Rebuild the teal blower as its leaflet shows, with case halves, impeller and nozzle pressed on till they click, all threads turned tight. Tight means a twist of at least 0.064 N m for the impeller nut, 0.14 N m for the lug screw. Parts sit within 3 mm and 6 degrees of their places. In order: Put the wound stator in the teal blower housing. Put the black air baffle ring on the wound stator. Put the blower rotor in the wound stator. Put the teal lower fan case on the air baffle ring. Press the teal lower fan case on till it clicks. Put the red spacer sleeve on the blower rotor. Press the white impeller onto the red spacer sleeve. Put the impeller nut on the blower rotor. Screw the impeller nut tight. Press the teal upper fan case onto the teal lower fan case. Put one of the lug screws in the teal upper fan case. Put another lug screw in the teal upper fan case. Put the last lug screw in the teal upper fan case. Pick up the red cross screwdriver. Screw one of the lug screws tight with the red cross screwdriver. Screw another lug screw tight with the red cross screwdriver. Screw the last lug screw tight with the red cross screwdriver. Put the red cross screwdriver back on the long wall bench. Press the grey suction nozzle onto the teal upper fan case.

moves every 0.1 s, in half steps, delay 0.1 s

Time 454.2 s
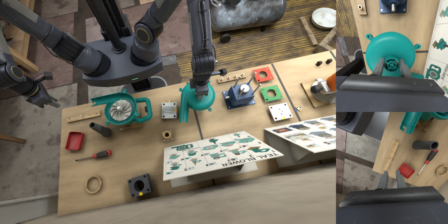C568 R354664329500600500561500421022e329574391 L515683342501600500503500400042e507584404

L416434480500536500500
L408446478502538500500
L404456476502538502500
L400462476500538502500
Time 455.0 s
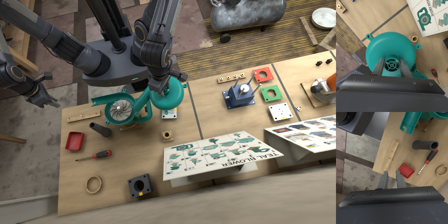C568 R354664329500600500561500421022e329574391 L476659335501600500449500414042e501580400

L392488476502538502500
L392492476500536500500
L392496476500536502500
L392498476500536502500
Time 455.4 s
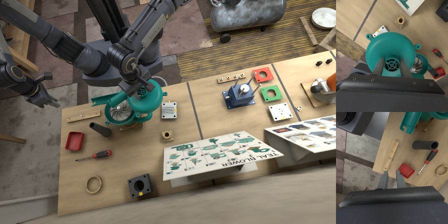C568 R354664329500600500561500421022e329573391 L453656331501600500427501432042e501584384

L394500476500536502500
L402508480500534502500
L416516482500530502500
L444524486500522502500e488508482
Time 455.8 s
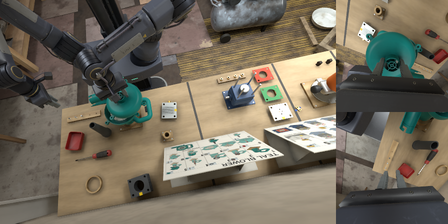C568 R354664329500600500561500421022e329574391 L430656327501600500411501454042e492590365

L466530490500516500500
L484520494
L494508496
L498502496500500502500
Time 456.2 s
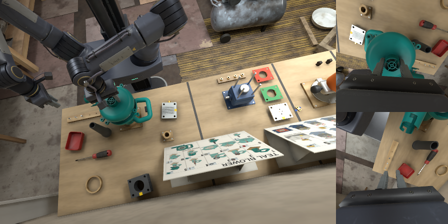C568 R354664329500600500561500421022e329574391 L422661326501600500406501465042e488594358

hold
hold
hold
hold
L498500496
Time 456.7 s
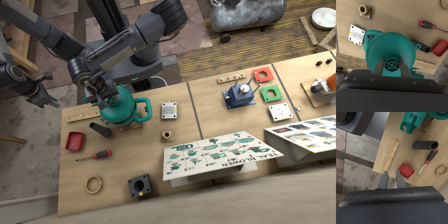C568 R354664329500600500561500421022e329574391 L422661326500600500406500465042e488594358

L496498496
hold
hold
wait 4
L498514496
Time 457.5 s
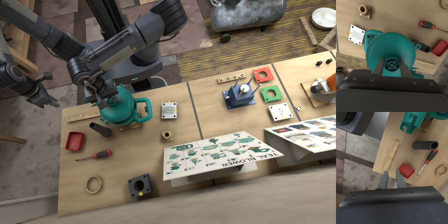C568 R354664329500600500561500421022e329574391 L422661326500600500406500465042e488594358

L498528498498500500500
L498530498
L496524496
L496522496
